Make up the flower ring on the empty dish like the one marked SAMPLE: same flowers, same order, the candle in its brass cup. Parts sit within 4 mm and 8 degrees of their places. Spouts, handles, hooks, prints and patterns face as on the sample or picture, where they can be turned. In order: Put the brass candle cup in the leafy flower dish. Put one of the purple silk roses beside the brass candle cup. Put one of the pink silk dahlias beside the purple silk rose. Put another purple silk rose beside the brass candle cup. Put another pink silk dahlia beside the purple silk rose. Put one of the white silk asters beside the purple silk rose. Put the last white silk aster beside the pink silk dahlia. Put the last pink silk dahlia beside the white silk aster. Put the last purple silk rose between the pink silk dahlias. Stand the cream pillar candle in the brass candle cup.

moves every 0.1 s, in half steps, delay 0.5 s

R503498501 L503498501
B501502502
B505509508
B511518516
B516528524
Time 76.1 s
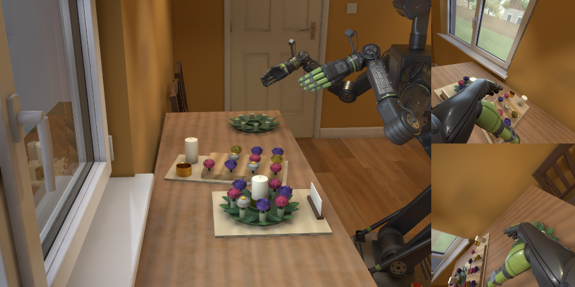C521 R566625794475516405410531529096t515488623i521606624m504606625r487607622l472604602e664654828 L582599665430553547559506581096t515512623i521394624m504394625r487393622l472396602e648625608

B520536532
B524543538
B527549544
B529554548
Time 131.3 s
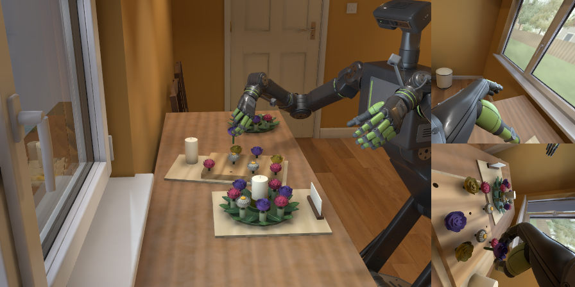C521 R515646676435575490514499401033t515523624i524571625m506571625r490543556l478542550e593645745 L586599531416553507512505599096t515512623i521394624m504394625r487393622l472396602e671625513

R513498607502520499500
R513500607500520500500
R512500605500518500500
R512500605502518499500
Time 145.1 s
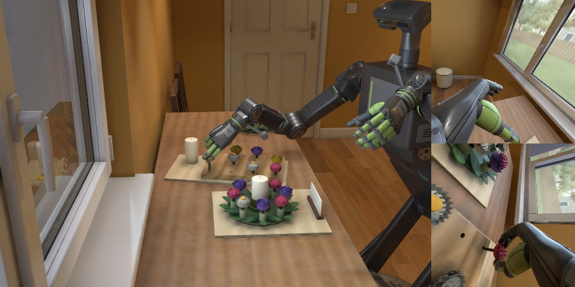C521 R492660645441576527458500409033t515522624i524569625m507571625r490542556l479541551e576654704 L586599530416553507512505599096t515512623i521394624m504394625r487393622l472396602e671625512

R524490609500510500500
R524494609502510499500
R525498608502510499500
R525498608500510500500
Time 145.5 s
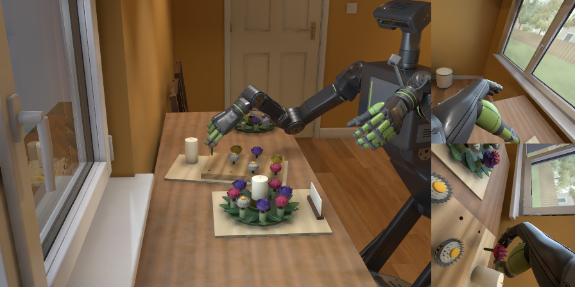C521 R496652661443576530453499412033t515522624i524569625m507570625r490542556l478542551e579653715 L586599530416553507512505599096t515512623i521394624m504394625r487393622l472396602e671625512

R525498608500510500500t501510498i500495499m499496499e553492563
R524498606500510500500e555492557
R524500606500510500500e554488553
R523498607502510499500e555488547
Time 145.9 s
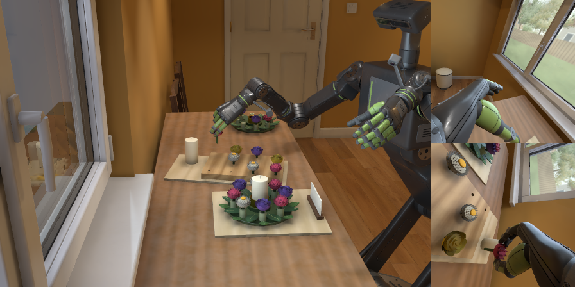C521 R501650684445576533448500415033t515522624i523569625m507571625r490543556l478542551e587652732 L586599531416553507512505599096t515512623i521394624m504394625r487393622l472396602e671625513

R524498609502510499500e554492539
R525498608500510500500e553496530
R525498608500510500500e549500523
R524496609502510499500e542502516
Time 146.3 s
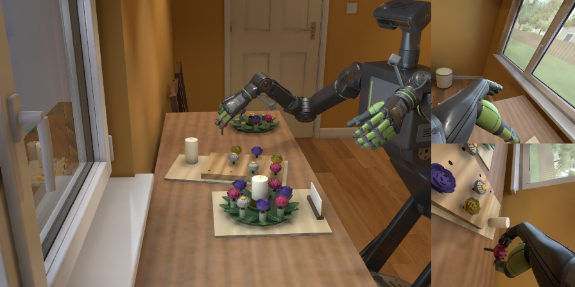C521 R506650707447576537442499419033t515522624i524569625m506571625r490543556l478542551e599650745 L586599531416553507512506599096t515512623i521394624m504394625r487393622l472396602e671625512

R524498606502510499500
R524498606500510500500
R524500606500510500500
R524502606502510499500
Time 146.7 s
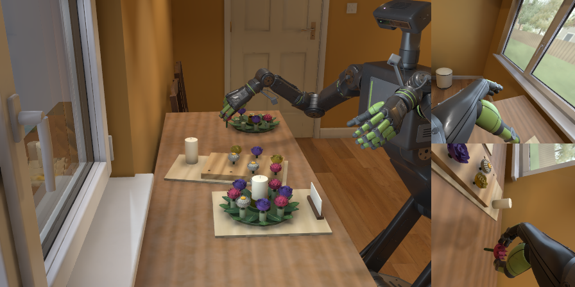C521 R511650730450576540436499423032t515522624i524569625m506571625r490543556l478542551e611649752 L586599531416553507512505599096t515512623i521394624m504394625r487393622l472396602e671625512

R524504606502510499500
R521508601500510500500
R520514592500508500500t501509499
R517518577502506499500
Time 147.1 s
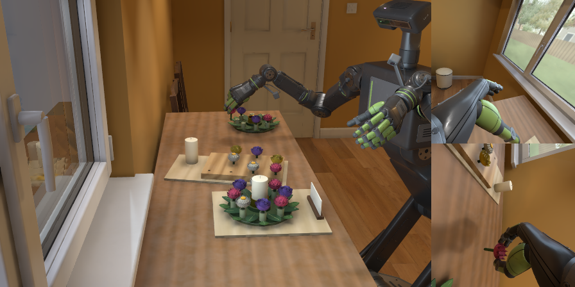C521 R516650754453577544431499427032t515522624i524569625m506571625r490543556l478542551e618650754 L586599531416553507512506599096t515512623i521394624m504394625r487393622l472396602e671625512

R514522561503506501500
R510524541
R507526522500504500500t501507498i499496499m500497499
R504518509t501506499m500498500
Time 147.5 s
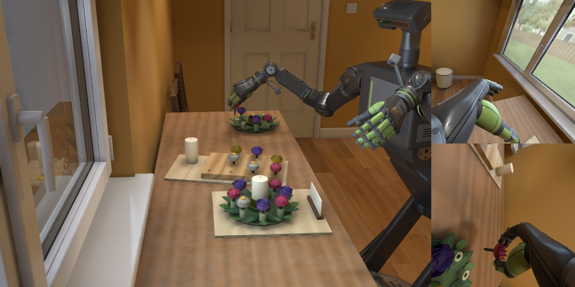C521 R521652776456577546426499432032t515522624i524569625m506571625r490543556l478542551e621649756 L586599531416553507512506599096t515512623i521394624m504394625r487393622l472396602e671625512

Ri499497499r500500501
Rt501508499i500496499
R501498497m500497499
Rt501510498i500494499m500496499
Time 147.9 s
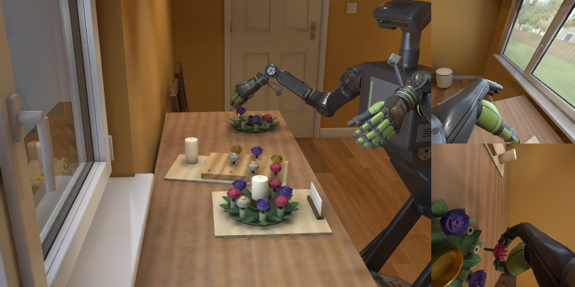C521 R523658788458577548424499435032t515522624i524569625m506571625r490543556l478542551e622650755 L586599531416553507512506599096t515512623i521394624m504394625r487393622l472396602e671625512

Ri499494499r500500499
hold
R499496496t501508499i499495499
hold
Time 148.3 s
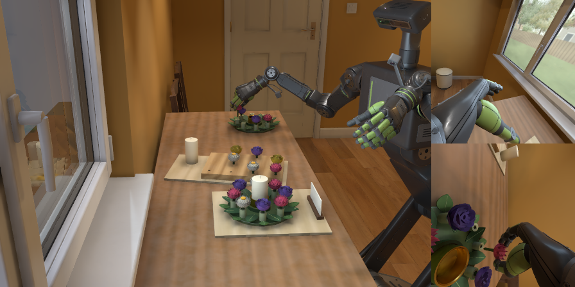C521 R524660789458577549424499435033t515522624i524569625m506571625r490543556l478542551e623650755 L586599531416553507512506599096t515512623i521394624m504394625r487393622l472396602e671625512

hold
R501496497t501507499m500497499
Ri500496499m500498499r500500501l500500501
Rt500506499
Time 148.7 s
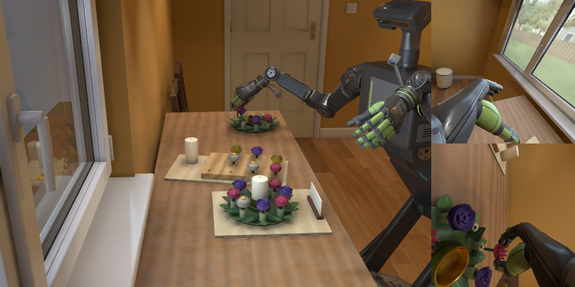C521 R524660789458577549424499435033t515522624i524569625m506571625r490543556l478542551e623650755 L586599531416553507512506599096t515512623i521394624m504394625r487393622l472396602e671625512

R501500497r500500502l500499502
R502502496t500507499
R502508496
R501514497t501508499
R499518498r500500499l501501499
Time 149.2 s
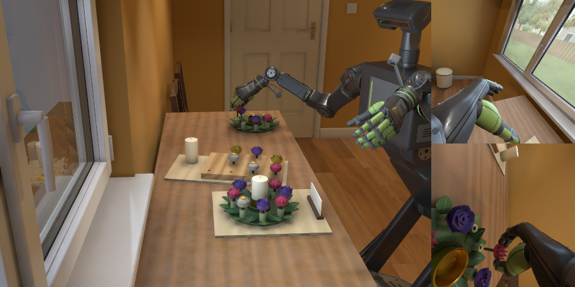C521 R523659788458577549424499435033t515522624i524569625m506570625r490543556l478542551e622650755 L586599531416553507512506599096t515512623i521394624m504394625r487393622l472396602e671625512

R500518500
R502520499
R502518499
R502514499
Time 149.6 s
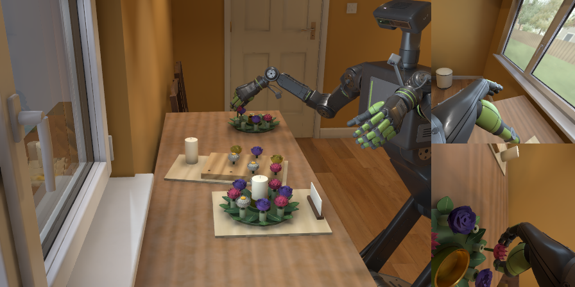C521 R524661788458577549424499435033t515521624i524569625m506571625r490543558l478541553e623651754 L586599531416553507512506599096t515512623i521394624m504394625r487393622l472396602e671625512

R501510497t501507499l500500501
hold
Rr500500501
hold
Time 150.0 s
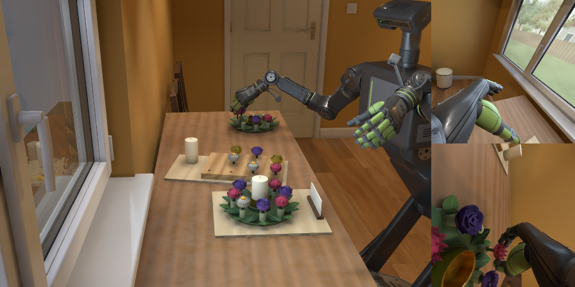C521 R523666788458577549424499435033t515522625i524569625m506571625r490542557l479542552e624653753 L586599531416553507512506599096t515512623i521394624m504394625r487393622l472396602e671625512

hold
Rt501504499i499498500m500499500
Rt500501500i500499500m500499500r500500499
Rt500498500i500502500m500502500
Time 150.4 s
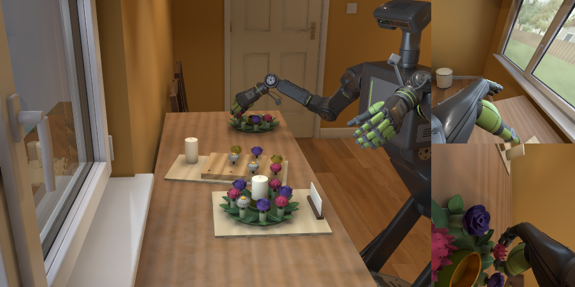C521 R523668788458577549424500435033t515522625i524569625m506571625r490542558l478542553e624653753 L586599531416553507512506599096t515512623i521394624m504394625r487393622l472396602e671625512

Rt500496500i500504500m500504500
Rt500492500i500510500m500510500r500499502l500499501
Ri500509500m500508500r500498503l500498504
Rt500496500r500497504l500499503
Rr500498504l500500503
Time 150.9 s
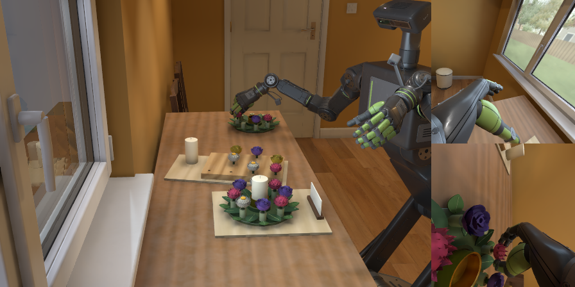C521 R523668788458577549424499435035t515520625i524570625m506571625r490542558l478542553e624653753 L586599531416553507512506599096t515512623i521394624m504394625r487393622l472396602e671625512

Rl500500502
Rr500500502
R500494500r500500502l500500502
R502486499
